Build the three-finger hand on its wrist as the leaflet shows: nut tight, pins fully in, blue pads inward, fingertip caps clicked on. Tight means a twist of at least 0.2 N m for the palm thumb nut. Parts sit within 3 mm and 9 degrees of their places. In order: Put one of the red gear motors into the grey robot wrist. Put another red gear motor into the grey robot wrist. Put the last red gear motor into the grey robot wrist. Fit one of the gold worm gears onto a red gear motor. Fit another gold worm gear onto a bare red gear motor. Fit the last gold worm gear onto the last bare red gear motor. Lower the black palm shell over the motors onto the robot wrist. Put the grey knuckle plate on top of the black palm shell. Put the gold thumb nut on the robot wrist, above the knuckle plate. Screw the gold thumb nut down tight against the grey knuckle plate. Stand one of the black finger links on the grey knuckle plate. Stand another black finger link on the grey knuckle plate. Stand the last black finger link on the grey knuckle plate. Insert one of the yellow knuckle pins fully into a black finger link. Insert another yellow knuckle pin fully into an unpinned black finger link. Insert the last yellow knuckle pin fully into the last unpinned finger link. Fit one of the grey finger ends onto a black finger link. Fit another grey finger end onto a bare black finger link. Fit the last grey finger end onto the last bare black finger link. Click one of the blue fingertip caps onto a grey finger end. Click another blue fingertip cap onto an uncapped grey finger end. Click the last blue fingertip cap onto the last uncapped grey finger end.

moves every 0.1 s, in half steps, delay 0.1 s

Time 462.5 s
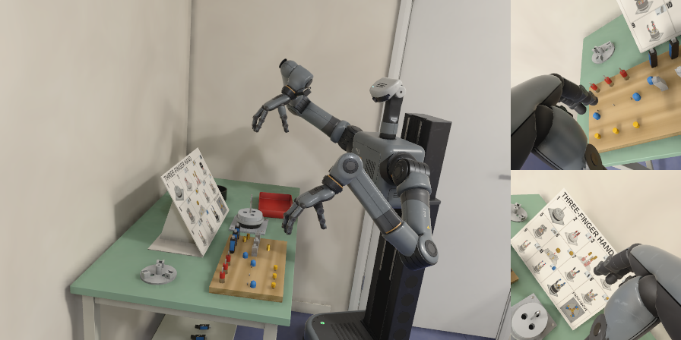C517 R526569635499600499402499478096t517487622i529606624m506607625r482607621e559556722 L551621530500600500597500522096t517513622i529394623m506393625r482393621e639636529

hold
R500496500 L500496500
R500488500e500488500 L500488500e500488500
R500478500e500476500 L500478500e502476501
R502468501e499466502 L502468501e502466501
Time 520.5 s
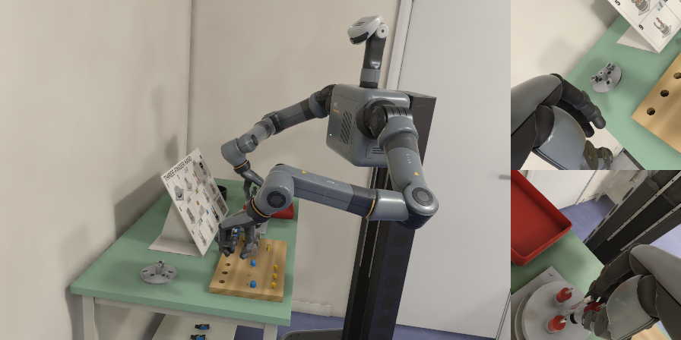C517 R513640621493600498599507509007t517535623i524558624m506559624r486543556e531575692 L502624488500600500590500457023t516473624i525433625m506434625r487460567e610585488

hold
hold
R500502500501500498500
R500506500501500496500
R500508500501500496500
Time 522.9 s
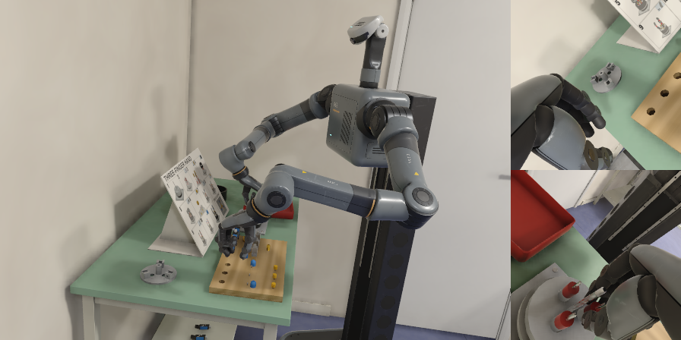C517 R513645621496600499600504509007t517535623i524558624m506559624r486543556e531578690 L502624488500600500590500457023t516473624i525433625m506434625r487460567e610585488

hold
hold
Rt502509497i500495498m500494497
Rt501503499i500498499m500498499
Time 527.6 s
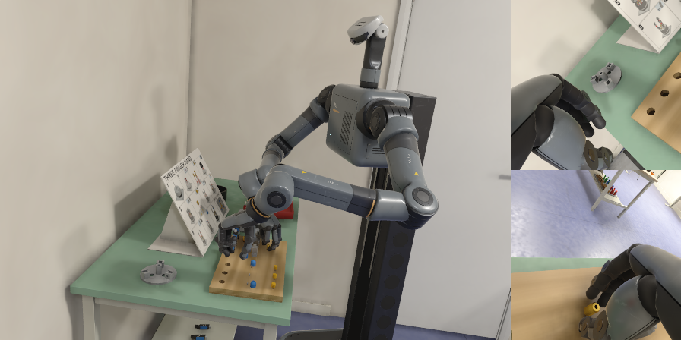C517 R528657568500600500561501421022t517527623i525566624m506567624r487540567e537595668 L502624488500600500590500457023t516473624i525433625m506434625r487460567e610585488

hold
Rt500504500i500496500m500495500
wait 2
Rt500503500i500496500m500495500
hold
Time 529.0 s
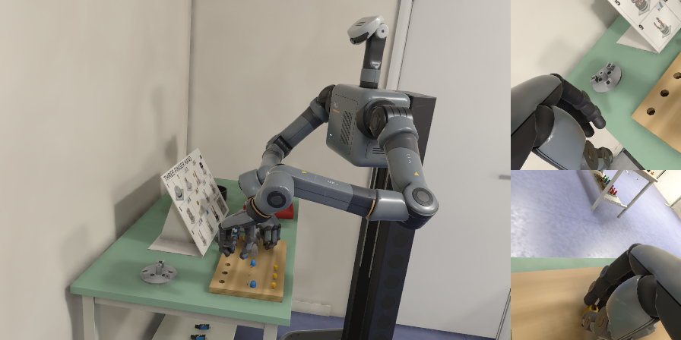C517 R527657568500600500561501421003t517536623i524557624m506554624r487540565e537595668 L502624488500600500590500457023t516473624i525433625m506434625r487460567e610585488

Ri500495498r500500497
Ri500494498r500500497
Rr500500497
Rm500495497r500500497
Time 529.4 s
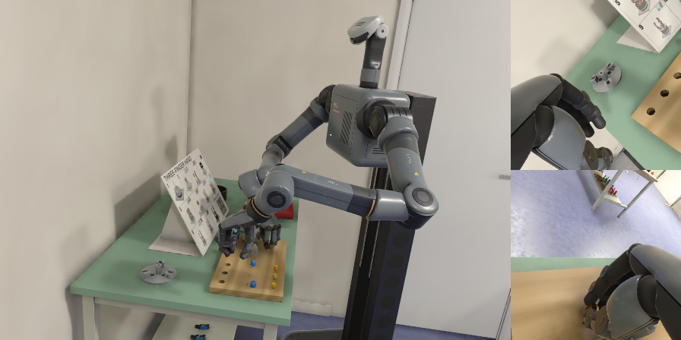C517 R527657568500600500561501421002t517537623i524556624m506554624r487540561e537595668 L502624488500600500590500457023t516473624i525433625m506434625r487460567e610585488

Rt501509497r500500497
hold
R500496500t501510497m500496498r500501498
R500492500
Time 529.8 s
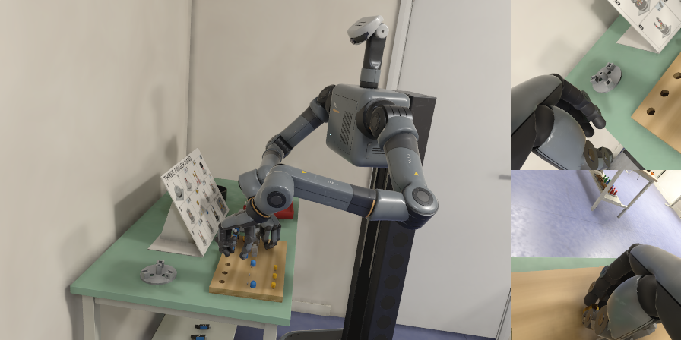C517 R528657568500600500561501421002t517537623i524556624m506553624r487540558e537595668 L502624488500600500590500457023t516473624i525433625m506434625r487460567e610585488

R500482500
R500470500r500501499
R499460504498502499500
R496454511498504499500
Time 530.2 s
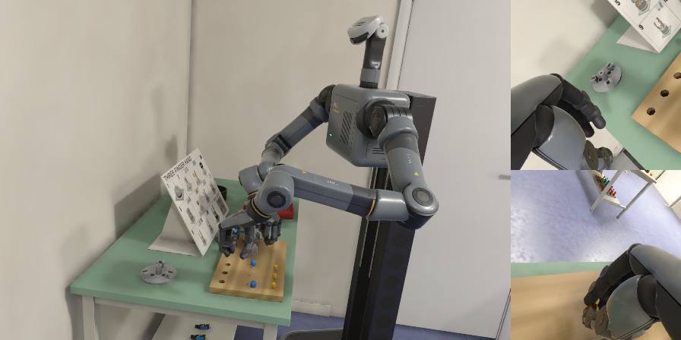C517 R527651568500600500561500421002t517537623i524556624m506553624r487542557e536594669 L502625488500600500590500457023t516473624i525433625m506434625r487460567e610585488

R492452525501508498500
R486454542500514500500
R477460562498520499500
R473464579498526499500
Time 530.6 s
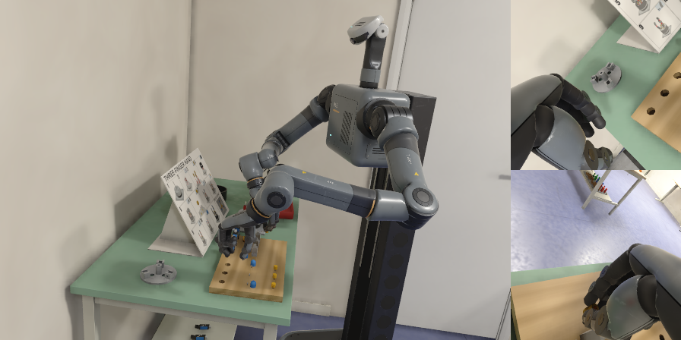C517 R524641576500600499553499415002t517537623i524556624m506553624r487542557e537591680 L502625488500600500590500457023t516473624i525433625m506434625r487460567e610585488

R468466591498530499500
R467466594498532499500
R467468594498532499500
R467468594498532499500
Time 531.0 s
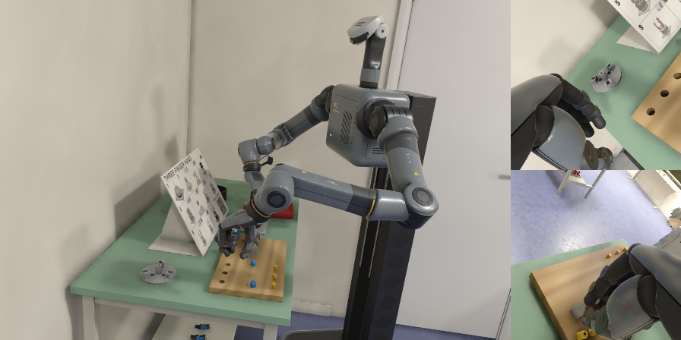C517 R517634596499600497532497405002t517537623i524556624m506553624r487542557e546585699 L502624488500600500590500457023t516473624i525433625m506434625r487460567e610585488

R466468596498532499500
R467466594498530499500
R470472587498528499500
R471484577498526499500
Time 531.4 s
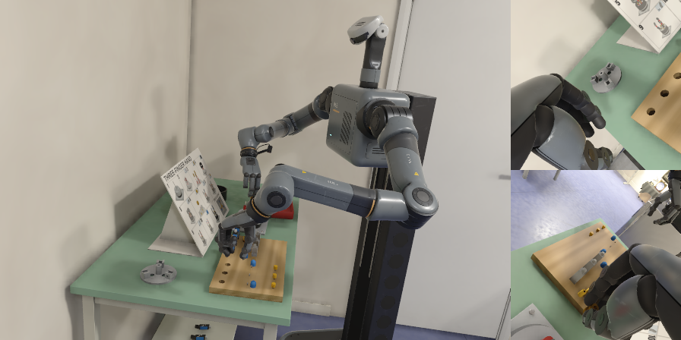C517 R510626616499600495509495401002t517537623i524556624m506553624r487542557e557575715 L502624488500600500590500457023t516473624i525433625m506434625r487460567e610585488

R478500560497520501500
R486518542499514502500
R491530522500508500500
R494536509
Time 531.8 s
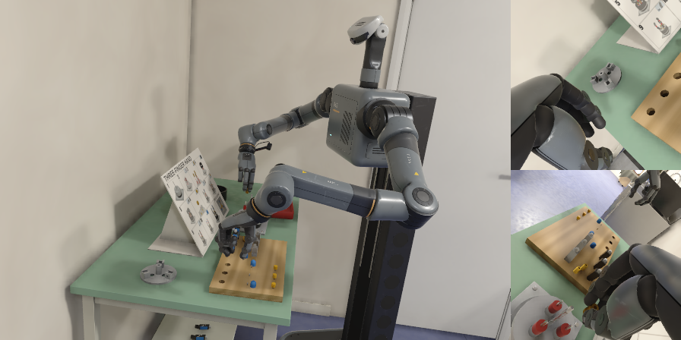C517 R506629626498600494498494400002t517537623i524556624m506553624r487542557e563571720 L502624488500600500590500457023t516473624i525433625m506434625r487460567e610585488

R499532502
R502524501
R500512500
R500504500
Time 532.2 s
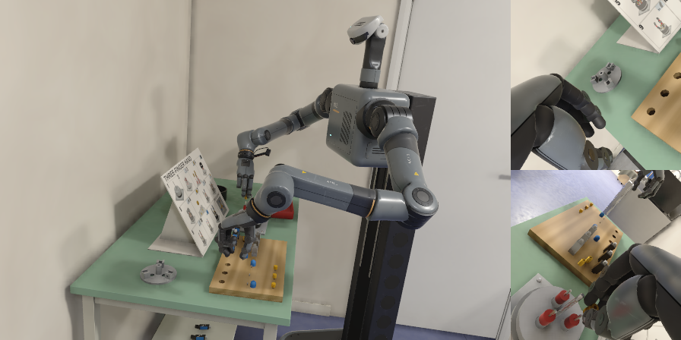C517 R506634626498600494498494400002t517537623i524556624m506553624r487542557e563573719 L502624488500600500590500457023t516473624i525433625m506434625r487460567e610585488

hold
hold
R502504501501500498500
R502506501501500496500
R501506503500500496500
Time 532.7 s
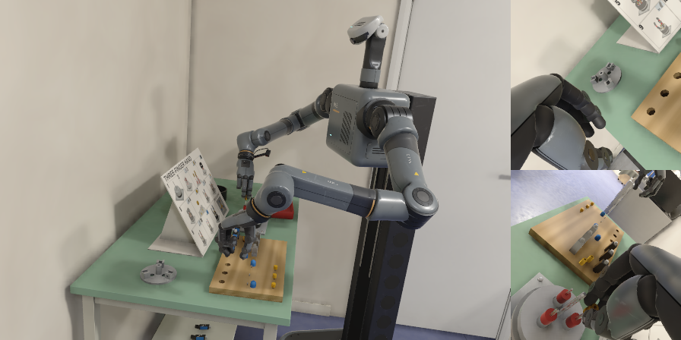C517 R506635626499600495498495400002t517537623i524556624m506553624r487542557e563573718 L502624488500600500590500457023t516473624i525433625m506434625r487460567e610585488

R499506502500500496500
R498506499
R499506497
R501504498
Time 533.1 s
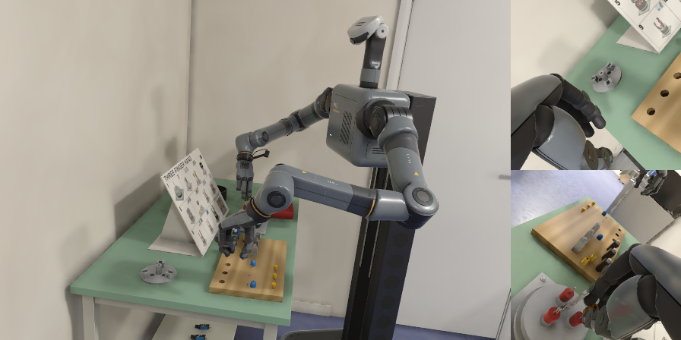C517 R506637626501600494498494400002t517537623i524556624m506553624r487542557e562574718 L502624488500600500590500457023t516473624i525433625m506434625r487460567e610585488

R500504500i499493498m500497499r500501499
hold
hold
hold
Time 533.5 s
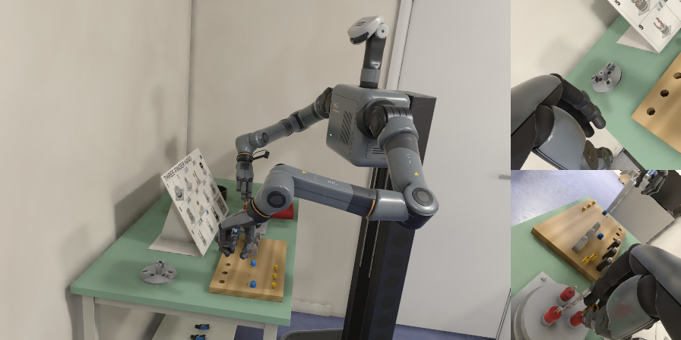C517 R506637626501600494498494400002t517537623i524556624m506554624r486543556e562574718 L502624488500600500590500457023t516473624i525433625m506434625r487460567e610585488

R500508500
R500514500
R502518501
R502516501
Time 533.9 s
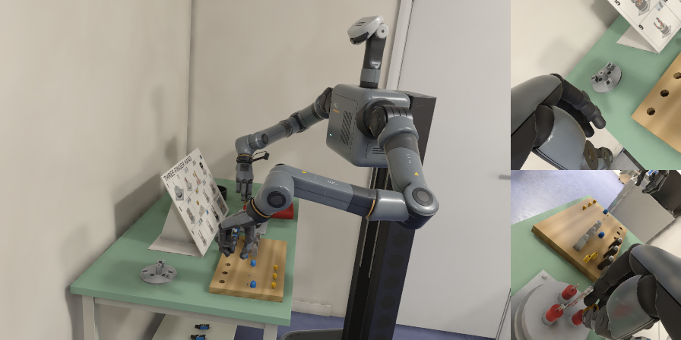C517 R506640626501600494498494400002t517537623i524556624m506554624r486543556e563575717 L502624488500600500590500457023t516473624i525433625m506434625r487460567e610585488

R500510500
hold
hold
hold
Rt500505498i500497498m500498499
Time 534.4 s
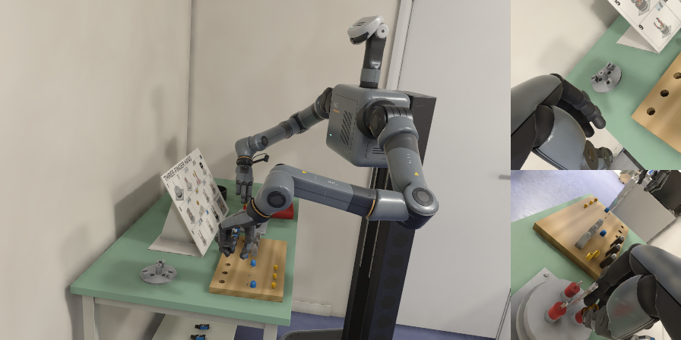C517 R506641626501600494498494400002t516536623i524556624m506554624r486543556e563576717 L502624488500600500590500457023t516473624i525433625m506434625r487460567e610585488

Rt500501500i500499500m500499500
Rt500499500i500501500m500501500
R500498500t500499500i500502500m500502500
R500492500t500498500i500502500m500503500
R500486500t500497500i500503500m500503500
R500474500t500494500i501506500m500509500r500499504
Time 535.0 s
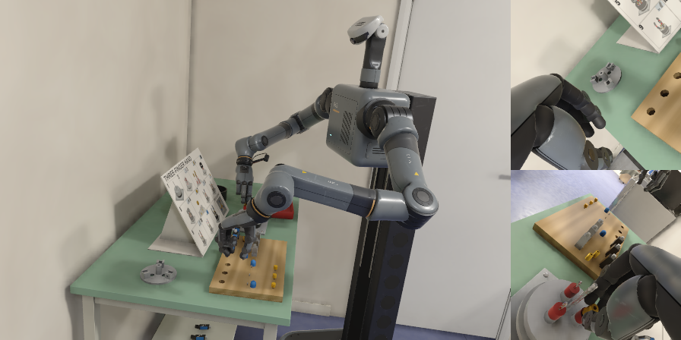C517 R506640626501600494498494400007t516534623i525559624m506557624r486543556e563575717 L502625488500600500590500457023t516473624i525433625m506434625r487460567e610585488

R500468500r500499505
R500472500t501497500m500505500r500500506
R500480500r500499505
R500490500r500499505
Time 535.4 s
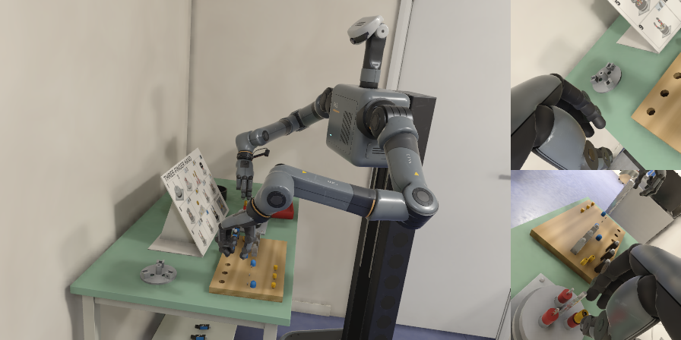C517 R506634626501600494498494400019t517529623i525564624m506564624r487542562e562573718 L502624488500600500590500457023t516473624i525433625m506434625r487460567e610585488

Rr500498504
hold
hold
R500494500t500498500i500503500m500503500
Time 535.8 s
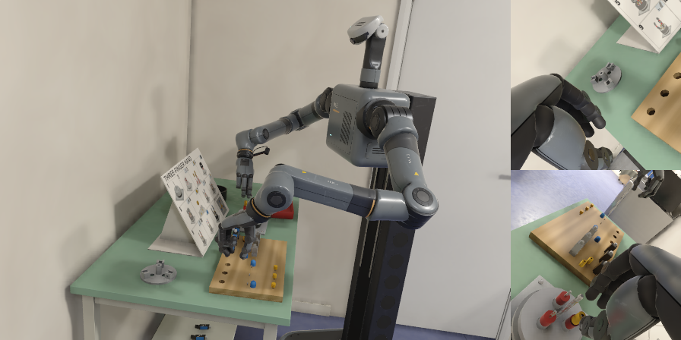C517 R506633626501600494498494400019t517529623i525564624m506564624r487540566e562573718 L502624488500600500590500457023t516473624i525433625m506434625r487460567e610585488

R500488500
R501478498
R500472494
R500472478499496502500
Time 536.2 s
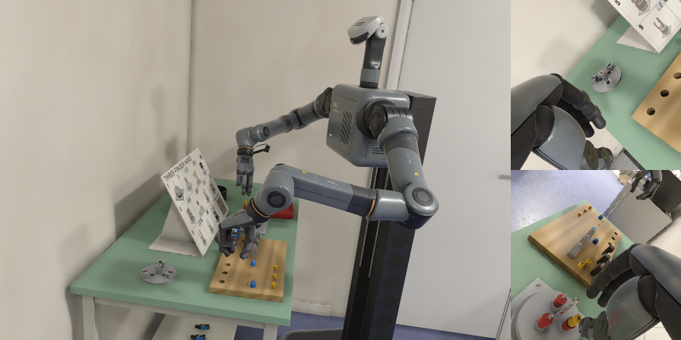C517 R506629626501600494498494400024t517527623i525567624m506567624r487540566e562571719 L502624488500600500590500457023t516473624i525433625m506434625r487460567e610585488

R502478462501492503500
R503490439502488505500
R501500423503486508500
R502508410503484508500
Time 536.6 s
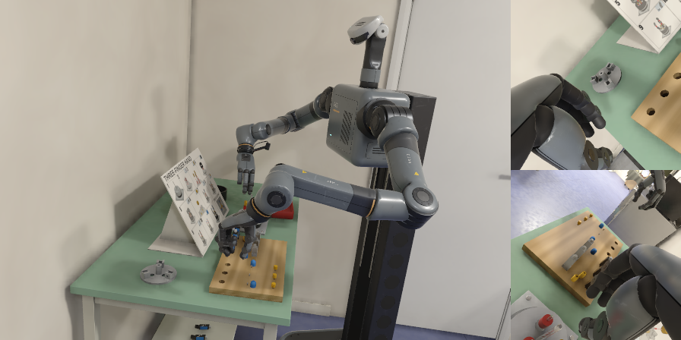C517 R507627614498600496506496400024t517527623i525567624m506567624r487540566e554576713 L502624488500600500590500457023t516473624i525433625m506434625r487460567e610585488

R504514405501482507500
R506522405501480509500
R505532412501482509500
R504544424501482509500
